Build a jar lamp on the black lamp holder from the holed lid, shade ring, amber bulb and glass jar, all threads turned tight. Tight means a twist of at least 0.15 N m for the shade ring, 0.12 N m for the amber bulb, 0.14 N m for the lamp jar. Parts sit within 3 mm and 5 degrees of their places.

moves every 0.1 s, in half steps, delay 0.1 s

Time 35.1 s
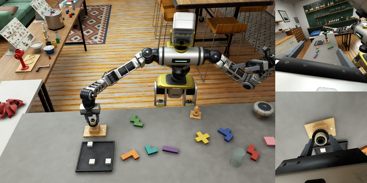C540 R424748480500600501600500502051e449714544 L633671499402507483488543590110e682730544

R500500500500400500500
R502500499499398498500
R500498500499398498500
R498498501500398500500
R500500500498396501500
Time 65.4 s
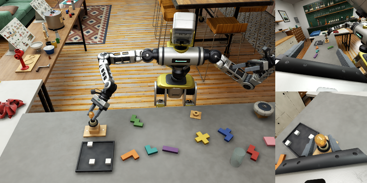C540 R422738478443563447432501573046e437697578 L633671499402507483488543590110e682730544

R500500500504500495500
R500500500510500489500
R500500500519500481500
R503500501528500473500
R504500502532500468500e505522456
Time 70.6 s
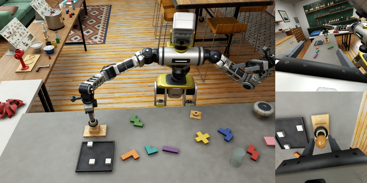C540 R424739480500600501474499596046e446704545 L633671499402507483488543590110e682730544

R500500500499396498500
R500500500499396498500
R500500500500396500500
R500500500498396501500
R500500500500396500500
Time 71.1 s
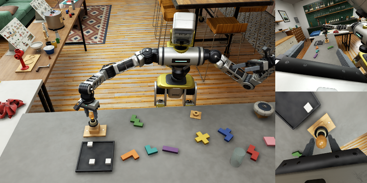C540 R424738480500600500408500540046e446703546 L633671499402507483488543590110e682730544

R500500500500396500500
R501500497500396500500
R500500500500396500500
R500500500500396500500
R500500500500398500500
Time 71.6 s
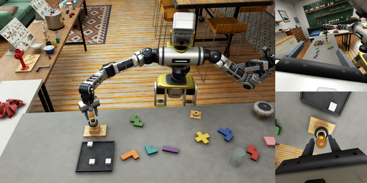C540 R424739480500600500422500438046e445702546 L633671499402507483488543590110e682730544

R500500500500398500500
R500500500500396500500
R498500501500396500500
R500500500500396500500
R500500500500396500500
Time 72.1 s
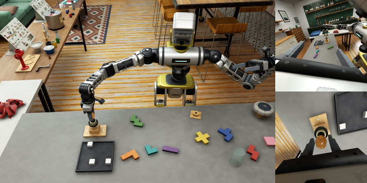C540 R424739480500600500498500400046e445700547 L633671499402507483488543590110e682730544

R500500500500396500500
R500500500500402500478
R500500500500440500500
R502500499500488500500
R502500499500542500500
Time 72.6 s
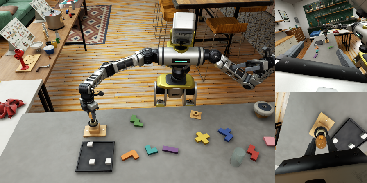C540 R424739480500600500574500433033e445700547 L633671499402507483488543590110e682730544

R502500499500582500500
R502500499500600500500
R502500499500604500500
R502500499500606500500
R502500499499606498500
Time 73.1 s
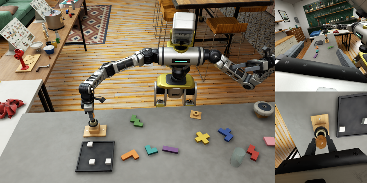C540 R424739480500600500502500400033e445700547 L633671499402507483488543590110e682730544

R502500499499604498500
R502500499500604500500
R502500499500606500500
R502500499500606500500e504512495
R502500499500604500500
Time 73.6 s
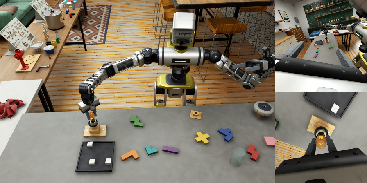C540 R424739480500600500417500444033e445701547 L633671499402507483488543590110e682730544

R502500499500604500500
R502500499499606498500
R502500499499606498500
R502500499500604500500
R502500499500604500500
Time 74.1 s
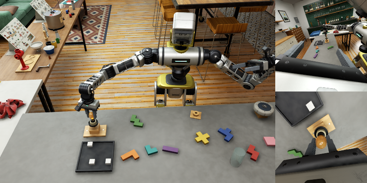C540 R424739480500600500404500530033e446703546 L633671499402507483488543590110e682730544

R502500499499606498500
R502500499500606500500
R502500499500604500500
R502500499499604498500
R502500499499606498500
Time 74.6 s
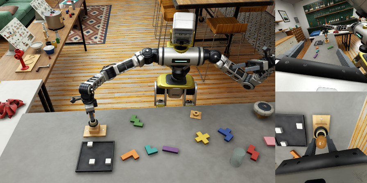C540 R424739480500600500482500598033e446705545 L633671499402507483488543590110e682730544

R502500499500606500500
R502500499500604500500
R502500499500604500500
R502500499500604500500
R502502499500606500500
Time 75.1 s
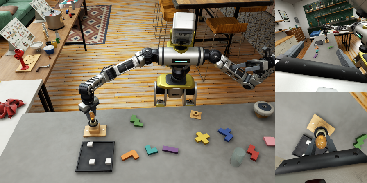C540 R424739480500600501573500569033e447706545 L633671499402507483488543590110e682730544

R502502499500606500500
R502502499500598500500
R502500499500560500500
R502500499500520500500
hold
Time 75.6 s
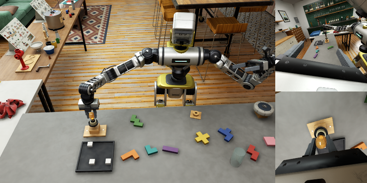C540 R424739480500600501600500499033e448708544 L633671499402507483488543590110e682730544

R502500499500500500500
hold
R502500499500498500513
hold
R500500500500490500500
R498500501500454500500
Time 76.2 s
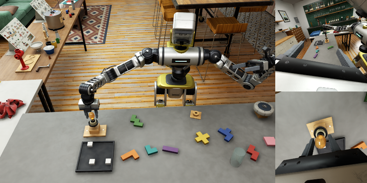C540 R424739480500600500600500500046e448708544 L633671499402507483488543590110e682730544

R498500501500416500500
R500500500500398500500
R500500500500396500500
R498500501500396500500e499500503
R498500501500396500500
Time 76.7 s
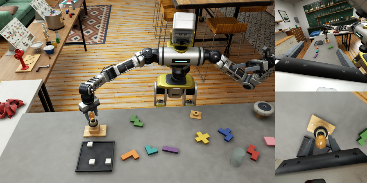C540 R424739480500600501568499573046e447706545 L633671499402507483488543590110e682730544

R500500500500394500500
R500500500500394500500
R500500500500396500500
R500500500500396500500
R500500500500396500500
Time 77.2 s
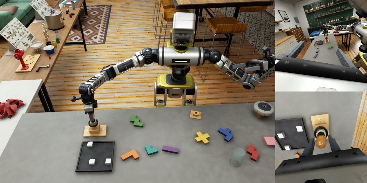C540 R424739480500600501486499599046e446705545 L633671499402507483488543590110e682730544

R500500500499394498500
R500500500499394498500
R500500500500396500500
R499500498498396501500
R499500498498396501500
